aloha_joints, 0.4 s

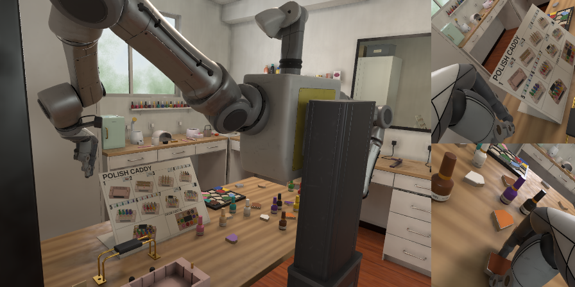R joints -31 84 -69 120 -68 -51 134, 119 -394 17, 2 0 -100, 100 -4 2, 14, tips 15 28 134, 17 70 135, 7 47 77, -11 44 68. L joints 33 125 -53 134 133 -23 -40, 405 452 331, 2 -2 -100, -75 66 -3, 0, tips 17 -41 133, 20 -54 135, 7 -47 74, -11 -44 65. Torso joints 842. Base. Camera -406 760 579, 69 -70 -19, -71 -71 3
[0.569, 2.177, -0.926, 2.339, 2.314, -0.399, -0.692, 0.00, 0.017, -0.041, 0.133, 0.020, -0.054, 0.135, 0.007, -0.047, 0.074, -0.011, -0.044, 0.065, -0.533, 1.459, -1.210, 2.095, -1.179, -0.897, 2.334, 0.14, 0.015, 0.028, 0.134, 0.017, 0.070, 0.135, 0.007, 0.047, 0.077, -0.011, 0.044, 0.068, 0.842, 0.000, 0.000, 0.000]

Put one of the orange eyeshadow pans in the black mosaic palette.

[0.569, 2.177, -0.925, 2.339, 2.314, -0.400, -0.692, 0.00, 0.018, -0.045, 0.133, 0.019, -0.056, 0.135, 0.007, -0.047, 0.074, -0.011, -0.044, 0.065, -0.536, 1.464, -1.209, 2.101, -1.179, -0.899, 2.335, 0.00, 0.016, 0.042, 0.130, 0.018, 0.057, 0.131, 0.007, 0.048, 0.072, -0.011, 0.044, 0.063, 0.842, 0.000, 0.000, 0.000]
